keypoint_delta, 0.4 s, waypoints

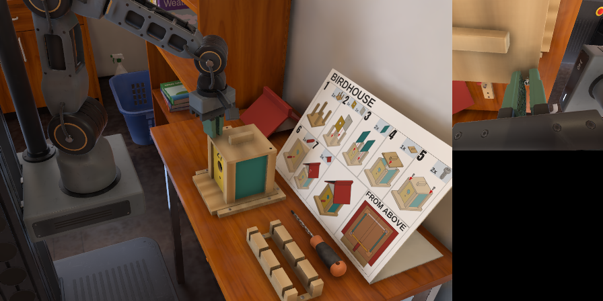R -30 519 825, 0 100 1, -80 1 -61, 9. Base. Camera 678, 0 58 82, 100 0 0

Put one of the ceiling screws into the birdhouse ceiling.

R501502501495500477503499521 B500500500
